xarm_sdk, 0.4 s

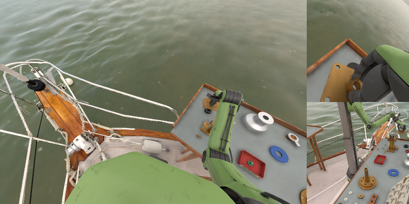R 601 -219 201, 1 -2 -100, 98 -18 2, 21, tips 16 28 124, 23 64 125, 5 64 126, -10 42 56. Base. Camera 118 24 772, 52 19 -84, 34 -94 0
arm.set_servo_cartesian([600.9, -218.9, 201.1, 179.1, 0.8, 79.7])
arm.set_gripper_position(182)
arm.move_thumb(15.6, 28.0, 124.2)
arm.move_index(23.4, 63.6, 125.5)
arm.move_middle(5.3, 63.5, 125.7)
arm.move_ring(-9.9, 42.4, 56.3)
base.move(0.0, 0.0, 0.0)

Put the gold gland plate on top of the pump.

arm.set_servo_cartesian([543.2, -272.3, 254.0, 178.8, 1.6, 66.9])
arm.set_gripper_position(51)
arm.move_thumb(18.4, 58.0, 112.2)
arm.move_index(21.0, 46.8, 119.4)
arm.move_middle(5.6, 48.1, 118.9)
arm.move_ring(-9.9, 41.8, 56.9)
base.move(-0.1, 0.0, 0.0)
